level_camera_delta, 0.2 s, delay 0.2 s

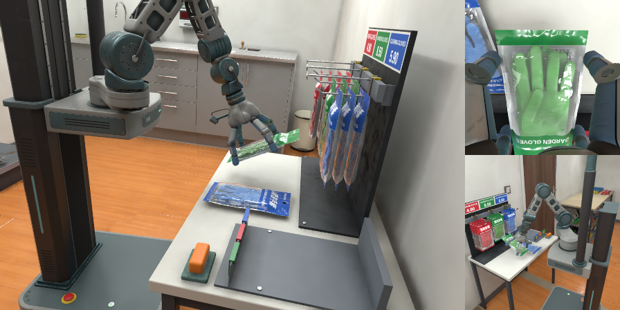R 105 383 999, 46 88 -9, 75 -33 57, 160, tips 0 -90 157, 90 0 157, 0 90 157, -90 0 156. Base. Camera 489, 3 38 92, 100 -7 0

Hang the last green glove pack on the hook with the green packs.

R524455495493501465486t500506502i489499503m500490503r510499503 B500500500
